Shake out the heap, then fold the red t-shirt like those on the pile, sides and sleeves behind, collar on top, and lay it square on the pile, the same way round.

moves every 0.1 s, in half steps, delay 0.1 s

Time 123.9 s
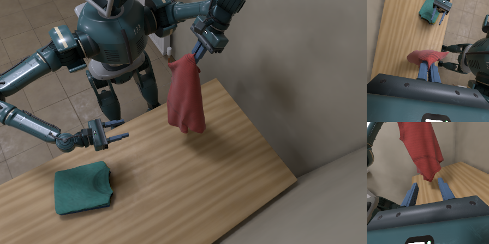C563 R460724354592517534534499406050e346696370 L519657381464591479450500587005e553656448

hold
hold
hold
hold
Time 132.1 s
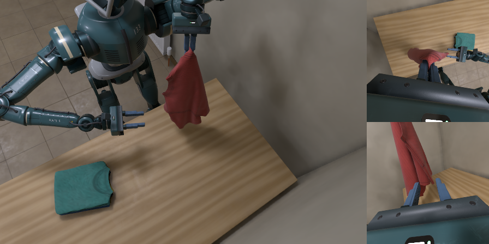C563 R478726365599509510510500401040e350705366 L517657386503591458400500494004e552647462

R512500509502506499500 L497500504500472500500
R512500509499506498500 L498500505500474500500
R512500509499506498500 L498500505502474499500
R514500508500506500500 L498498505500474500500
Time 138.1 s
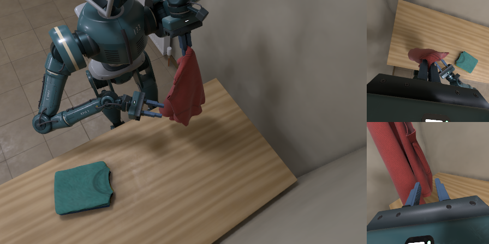C563 R498725373597507478478500402036e374748372 L516657388521591463413500450004e545640463

R540498502498522501500
R543498499
R543502494500504500500
R541504486
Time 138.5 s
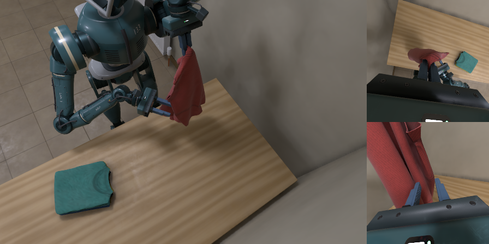C563 R507724373594507466466500406036e390757376 L516657388521591463413500450004e545640463

R535504485
R525502488
R518502492
R510500497
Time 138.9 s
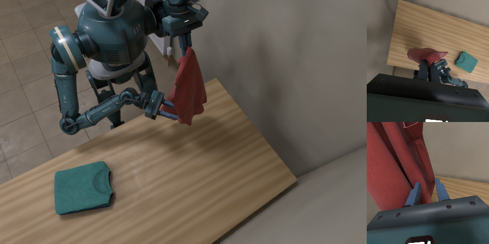C563 R514725370594507466466500406036e397757375 L516657388521591463413500450004e545640463

hold
R500500500
hold
hold
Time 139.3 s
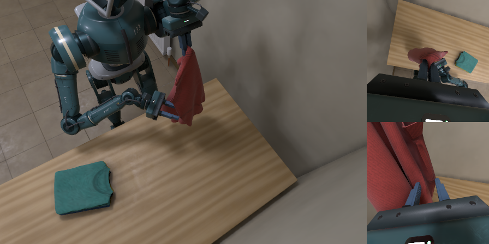C563 R515725369594507466466500406036e398757375 L516657388521591463413500450004e545640463

hold
hold
hold
hold
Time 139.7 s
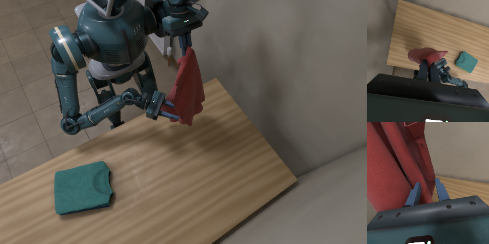C563 R515725369594507466466500406036e398757375 L516657388521591463413500450004e545640463

hold
hold
hold
hold
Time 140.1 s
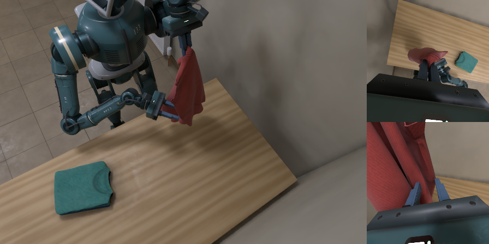C563 R515725369594507466466500406036e398757375 L516657388521591463413500450004e545640463

hold
hold
hold
hold
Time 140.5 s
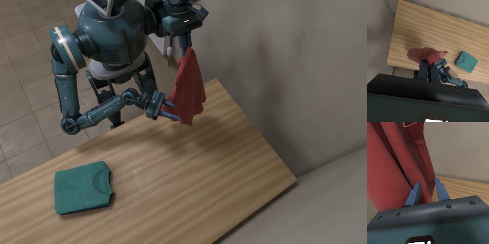C563 R515725369594507466466500406036e398757375 L516657388521591463413500450004e545640463

R499500498500498500496
R499500498500494500500e491496496
R498500497500490500500
R498502497500488500500
R497502495500486500500
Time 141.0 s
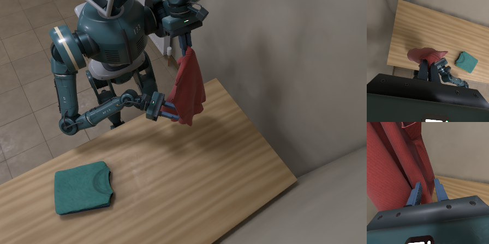C563 R514725369595507469469500405032e396755374 L516657388521591463413500450004e545640463

R497500495500482500500
R496500493500482500500
R496500493500484500500
R497500495500484500500
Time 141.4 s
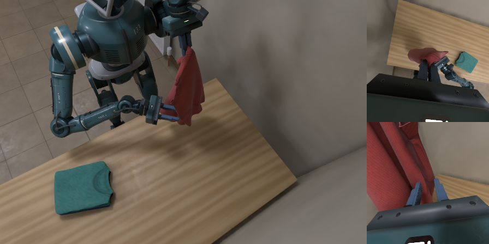C563 R514725368598507482481500402032e391749368 L516657388521591463413500450004e545640463

R497500495500486500500
R497500495500490500500
R497500495500492500500
R499500498
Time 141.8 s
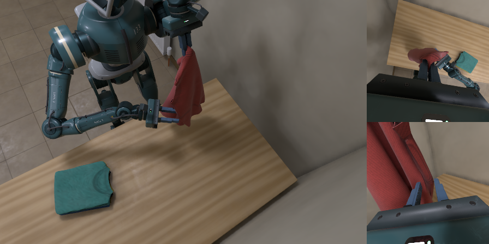C563 R513725366599507491491500400032e387741363 L516657388521591463413500450004e545640463

hold
hold
hold
hold
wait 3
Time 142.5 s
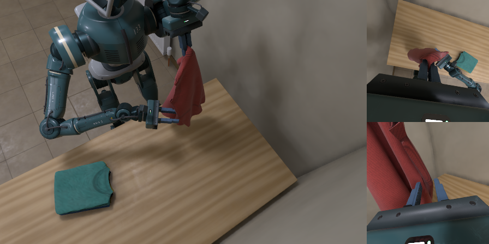C563 R513725366600507493493500400032e386740362 L516657388521591463413500450004e545640463

hold
hold
hold
hold
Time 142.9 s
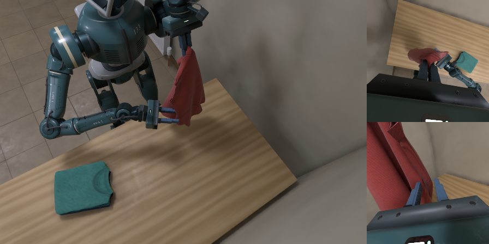C563 R513725366600507493493500400032e386740362 L516657388521591463413500450004e545640463

hold
R500496500
R500492500
R501488502
R499484503
R499480503
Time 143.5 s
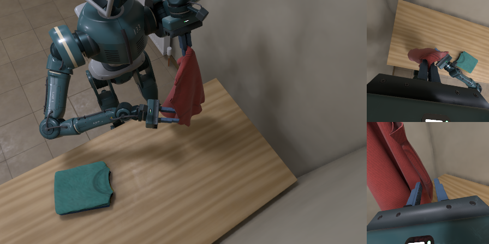C563 R513724366600507493493500400032e386739361 L516657388521591463413500450004e545640463

R499478503
R501476502
R501476502
R499478503e507496496
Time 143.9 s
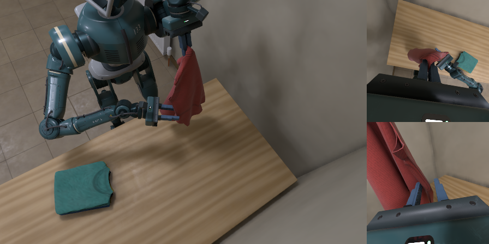C563 R513719367600507493493500400032e387737360 L516657388521591463413500450004e545640463

R499482503
R501486502
R501490502
hold
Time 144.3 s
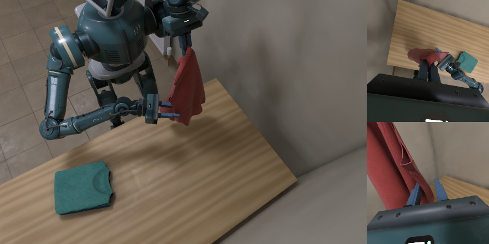C563 R513715367600507493493500400032e388735359 L516657388521591463413500450004e545640463

R500498500
hold
hold
hold
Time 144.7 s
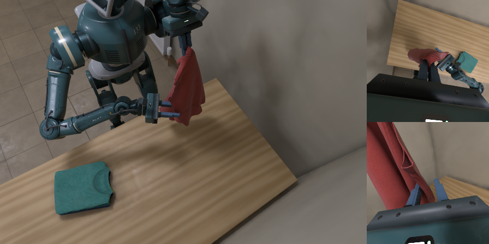C563 R513714367600507493493500400032e389735359 L516657388521591463413500450004e545640463

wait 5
R504500503500500500486
R506500503500500500468
hold
R503500501
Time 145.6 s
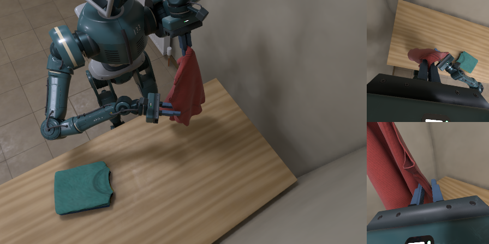C563 R514714368600507493493500400014e389735359 L516657388521591463413500450004e545640463

hold
hold
hold
hold
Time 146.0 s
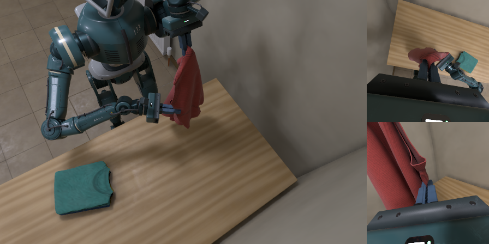C563 R514714368600507493493500400002e390735359 L516657388521591463413500450004e545640463

hold
hold
hold
hold
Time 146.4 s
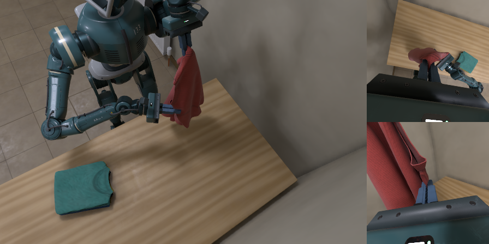C563 R514714368600507493493500400002e390735359 L516657388521591463413500450004e545640463

hold
hold
hold
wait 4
Re497486495
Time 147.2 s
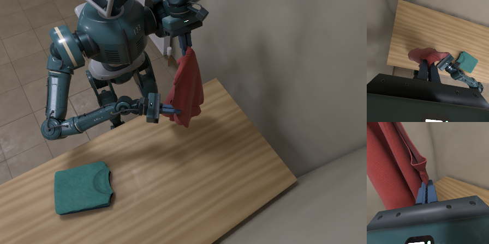C563 R514714368600507493493500400002e390735359 L516657388521591463413500450004e545640463

Re492458482
Re489436472
R499502498e490430474 Le495496503
Re495434480
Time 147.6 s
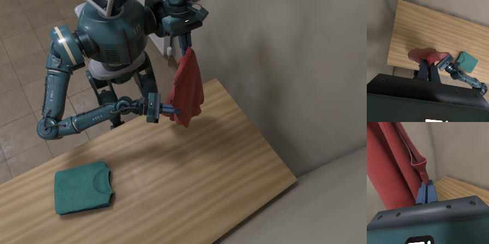C563 R514714368600507493493500400002e388728356 L516657388521591463413500450004e545640463

Re495436482
Re498436485
R499500498501502502500e502434487
Re506434490
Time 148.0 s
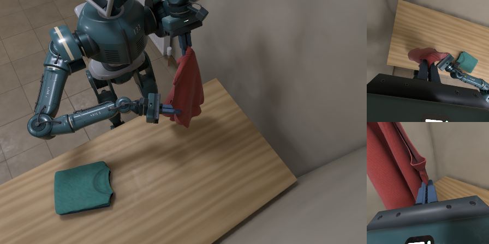C563 R514714368600506493493500400002e387714352 L516657388521591463413500450004e545640463

R500500500e507432492
Re509436495
R500500500e511436499
Re514432501
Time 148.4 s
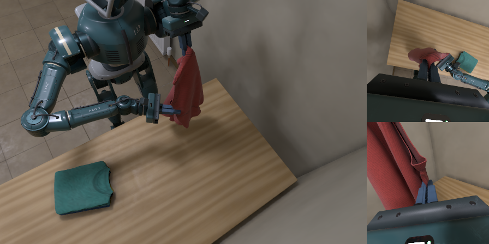C563 R514714368600507493493500400002e389700350 L516657388521591463413500450004e544640463

Re518428504
Re523424508
R499502498e526422513
Re531418519
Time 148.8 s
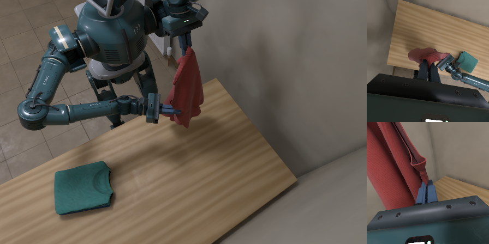C563 R514714368600507493493500400002e392685351 L516657388521591463413500450004e545639463

R499500498e537416525 L500498500
R495496496499500503500e520434523 L503498501500504500500
R487492493499498507500e494456517 L508500502500508500500
R479488491500494512500e468468513 L513500502502516499500
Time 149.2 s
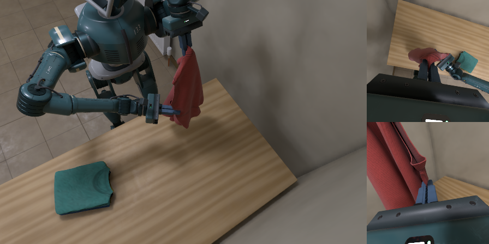C563 R514714368600507493493500400002e398670355 L516657388521591463413500451004e545640463

R470482487500492516500e451474514 L515500503502522499500
R464478486498490522500e438482517 L519502505501526502500
R462476485498488524500e433492515 L522504506501528502500
R463474484497488523500 L524504505503530501500
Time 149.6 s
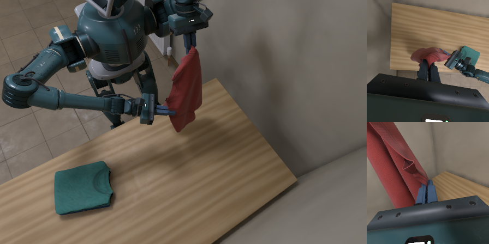C563 R507711365598519499499499400002e388664358 L519657389515591461406501465004e549643465

R463472484499488523500 L521504504502532499500
R464474486499488523500 L521506504502532499500
R465474487498488524500 L521506504503532501500
R468474488498488524500 L518506504503532501500
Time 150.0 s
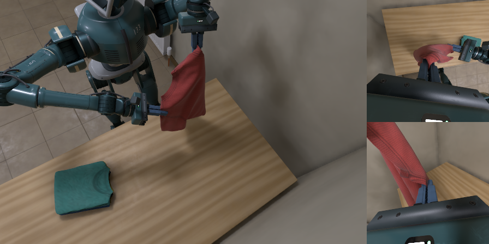C563 R499705362593536507508498400002e376666361 L524658390506592461401501488004e554648467

R470474492498488524500 L518508504500530500500
R474474494498486524500 L515508503500530500500
R477474497498486524500 L513508502503532501500
R483474498498488524500 L512508500503532501500
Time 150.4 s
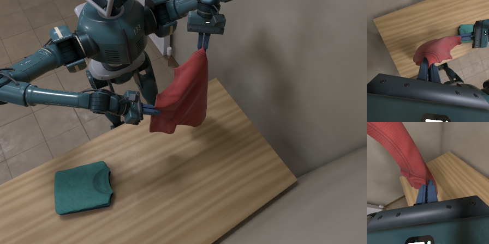C563 R492699360584553514517499401002e372666362 L528660391496592462401501511004e559652467

R486472499495488524500 L513508499502530499500
R487472501492488523500 L513510502502530499500
R487474501490488524500 L510512501500532500500
R488474500489488525500 L510514501500532500500
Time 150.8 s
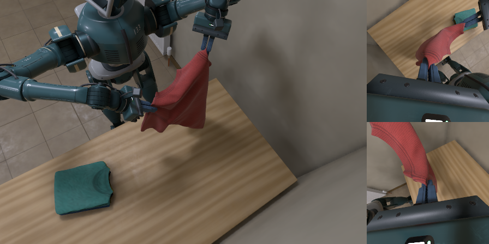C563 R489693359572567519526499403002e376661363 L531662391488593466406500534004e561656466

R488474500490488524500 L512516500502530499500e506512499
R488472500490488524500 L509516500502532499500
R488470500490488524500 L507518501500532500500
R490470499489488525500 L509520500500530500500
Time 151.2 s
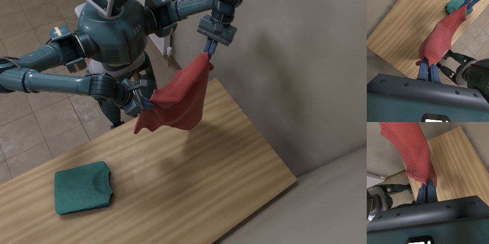C563 R486687359557580519535498406002e383655365 L533665391480593470417500556004e562659465

R490472499489488525500 L510522501501530497500
R489472501490490524500 L507522501501532497500
R489472501490490524500 L506524499502532499500
R491474500492490523500 L503522498500528500500
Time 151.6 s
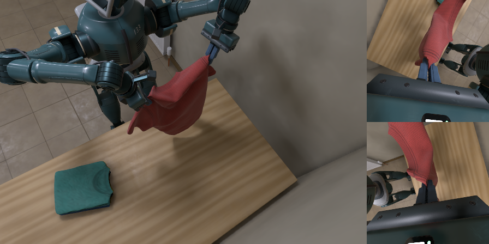C563 R484681359540590517543498410002e391649368 L534670391475594476432500573004e564663463

R494478501493490520500 L503520498500524500500
R496482500494492515500 L503514498500518500500
R496486500494494510500 L502510499502514499500
hold
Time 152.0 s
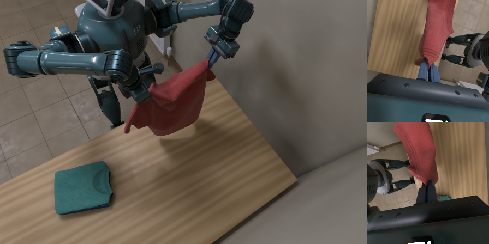C563 R482676360525596514549500413002e399645371 L535674391471594482447500585004e565666461

R500498500 L500502500500502500500
hold
L500500500
hold
